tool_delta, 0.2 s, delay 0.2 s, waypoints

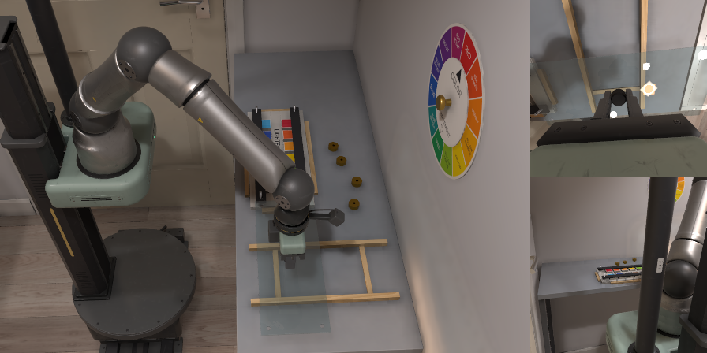R 51 1017 660, 0 100 0, 4 0 -100, 25. Base. Camera 1103, 0 75 66, 100 0 0

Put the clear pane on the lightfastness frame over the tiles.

R499451485500500500490 B500500500
